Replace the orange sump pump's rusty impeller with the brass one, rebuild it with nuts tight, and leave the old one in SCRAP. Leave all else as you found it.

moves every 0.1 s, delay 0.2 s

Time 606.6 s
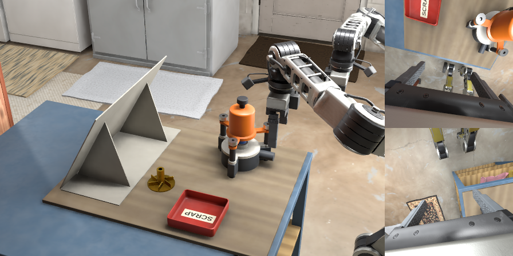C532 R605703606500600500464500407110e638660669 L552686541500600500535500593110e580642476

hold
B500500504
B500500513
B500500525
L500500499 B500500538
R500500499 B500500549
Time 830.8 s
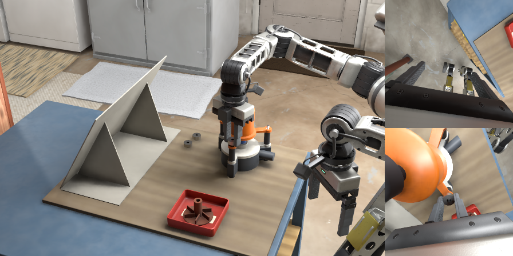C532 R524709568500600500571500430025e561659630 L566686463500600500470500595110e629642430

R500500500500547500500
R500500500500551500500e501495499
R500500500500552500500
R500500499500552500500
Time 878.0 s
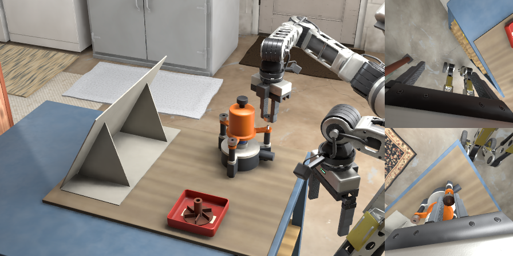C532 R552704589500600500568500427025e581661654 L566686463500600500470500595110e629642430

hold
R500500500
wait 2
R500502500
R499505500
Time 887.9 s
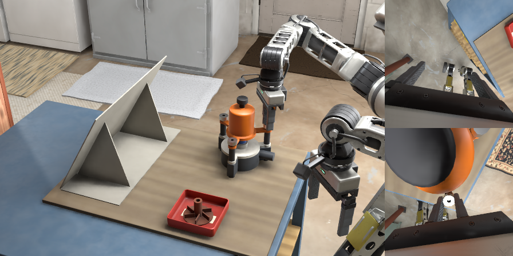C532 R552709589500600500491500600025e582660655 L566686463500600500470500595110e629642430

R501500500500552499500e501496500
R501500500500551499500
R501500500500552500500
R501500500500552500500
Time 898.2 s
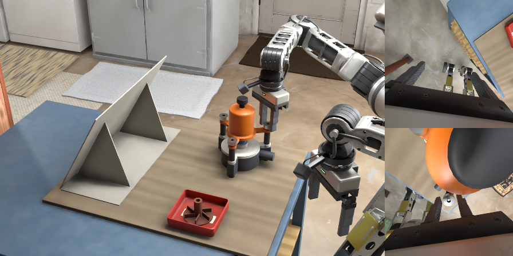C532 R552709589500600500441500580036e581661654 L566686463500600500470500595110e629642430

R500500500500448500500
R500500500500448500500
R500500500500448500500
R500500500500448500500e500500500
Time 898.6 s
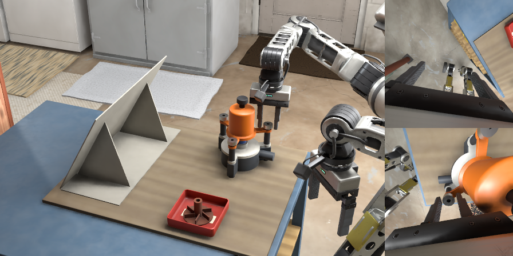C532 R552709589500600500401500515036e581661655 L566686463500600500470500595110e629642430

R500500500500448500500
R500500500500448500500
R500500500500448500500
R500500500500448500500e500499500
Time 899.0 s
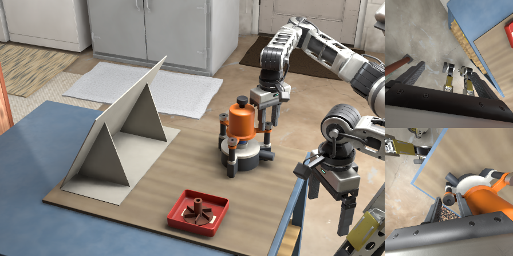C532 R552709589500600500420500440036e581662655 L566686463500600500470500595110e629642430

R500500500500448500500
R500500500500448500500
R500500501500448500500
R500500500500449500500
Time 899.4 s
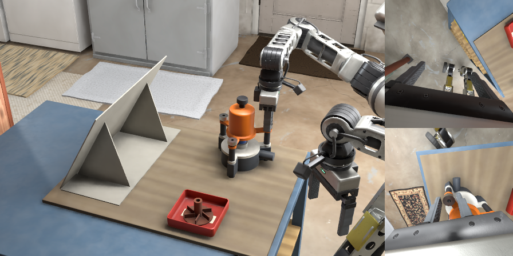C532 R552709589500600500486500401036e581662655 L566686463500600500470500595110e629642430

R500500500500449500500e499499498
R500500500500451500500
R500500500500469500500
hold
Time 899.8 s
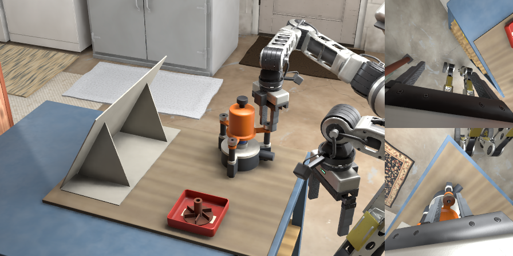C532 R552709589500600500559500419036e581663655 L566686463500600500470500595110e629642430

hold
hold
R500500500500500500464
hold
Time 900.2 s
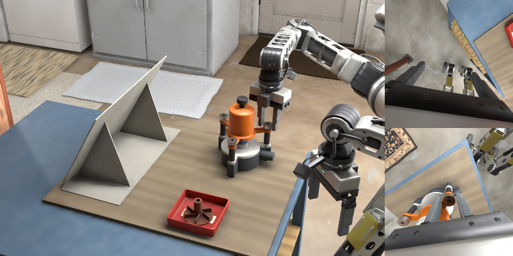C532 R552709589500600500579500438036e581664655 L566686463500600500470500595110e629642430

hold
hold
R500500500500512500500
R500500500500534500500
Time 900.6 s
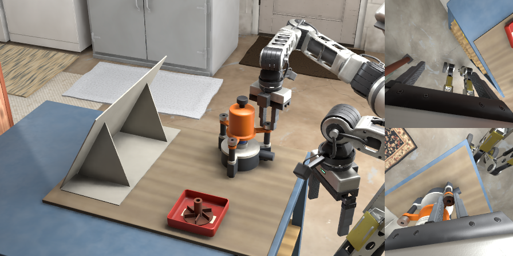C532 R552709589500600500579500438025e581664655 L566686463500600500470500595110e629642430

R500500500500549500500
R500500500500553500500e501497500
R500500500500553500500
R500500500500553500500
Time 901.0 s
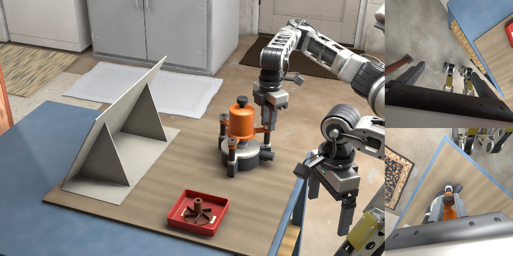C532 R552710589500600500536500407025e581664655 L566686463500600500470500595110e629642430

R500500500501554500500e500497500
R500500500500554500500
R500500501500554500500
R500500501500554500500
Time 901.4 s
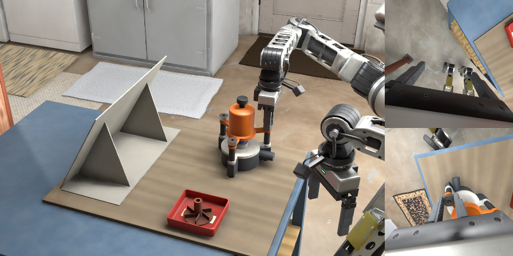C532 R552710589500600500458500409025e581663655 L566686463500600500470500595110e629642430

R500500501500554500500e501496499
R500500501500554500500
R500500501500553499500
R500500501500553499500
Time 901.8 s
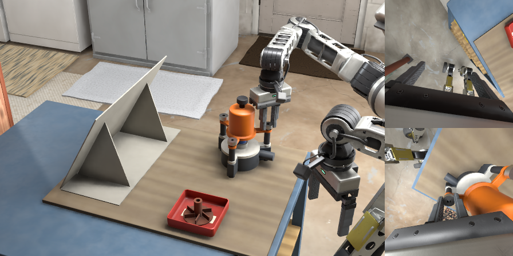C532 R552710589500600500405499468025e581662655 L566686463500600500470500595110e629642430

R500500501500554500500e501497500
R500500501500554500500
R500500501500554499500
R501500501500554499500
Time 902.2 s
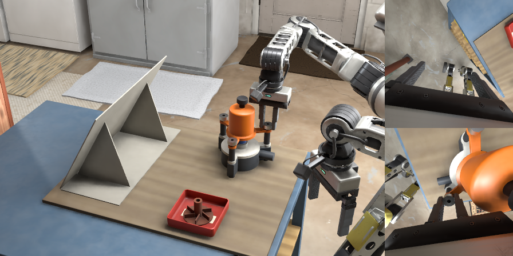C532 R552710589499600500412500547025e581661655 L566686463500600500470500595110e629642430

R501500501500554500500e501496499
R501500501500554500500
R501500501500554499500
R501500500500555499500
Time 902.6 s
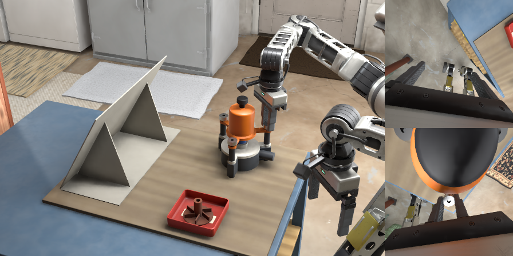C532 R552710589499600500472500596025e582660655 L566686463500600500470500595110e629642430

R500500500500557500500e501497500
R499500501500556500500
R500500501500543500500
R500500501500521500500
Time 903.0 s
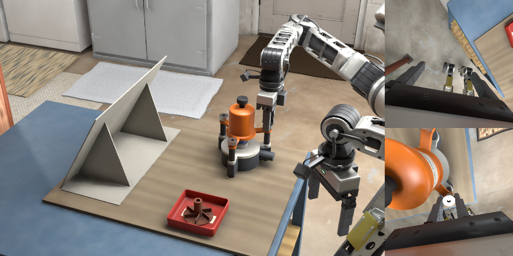C532 R552710589500600500550500587027e582660655 L566686463500600500470500595110e629642430

R500500500501507500500
hold
hold
R500500500500501500510
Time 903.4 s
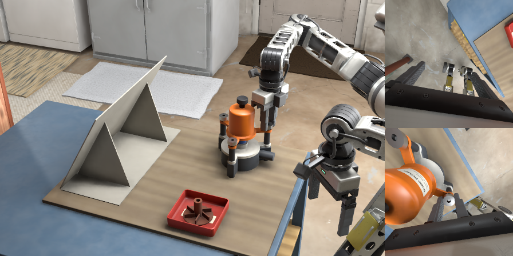C532 R552710589500600500572500570026e582660655 L566686463500600500470500595110e629642430

hold
hold
hold
R500496500
R500488500
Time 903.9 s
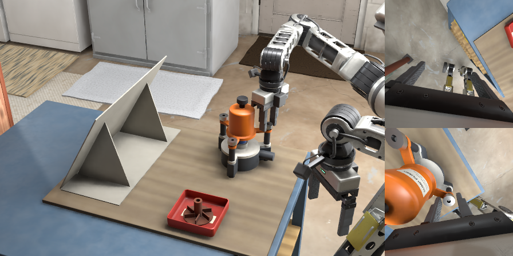C532 R552710589500600500572500569036e582660654 L566686463500600500470500595110e629642430

R500477500
R500466500
R500460500e501484496
R500459500e501482494
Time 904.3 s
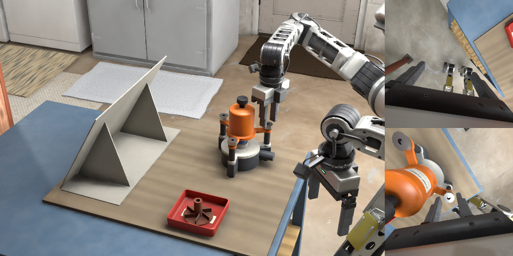C532 R552704589500600500573500569036e582658654 L566686463500600500470500595110e629642430

R500461500e501483494
R500464500
R498474500
R494490499
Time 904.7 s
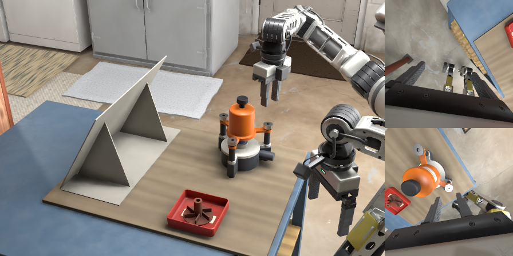C532 R552687589500600500572500569036e582651652 L566686463500600500470500595110e629642430

R493500499
hold
R499501500
hold
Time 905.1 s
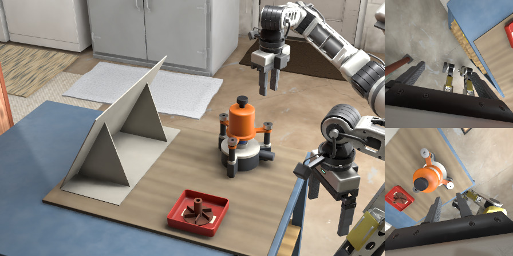C532 R550680589500600500572500569036e581648650 L566686463500600500470500595110e629642430

hold
hold
hold
hold
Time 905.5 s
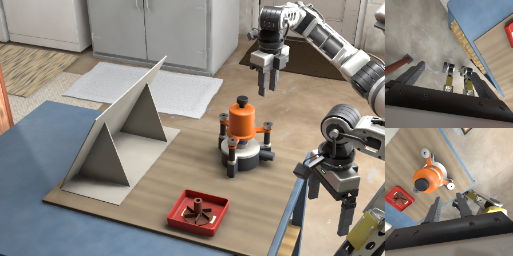C532 R550680589500600500572500569036e581648650 L566686463500600500470500595110e629642430

hold
hold
hold
hold
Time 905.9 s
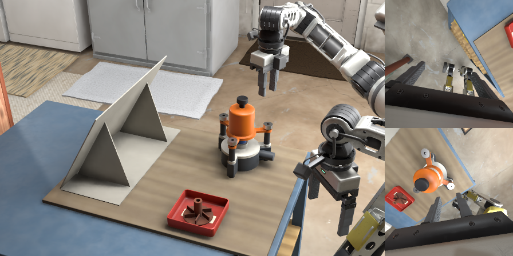C532 R550680589500600500572500569036e581648650 L566686463500600500470500595110e629642430

done
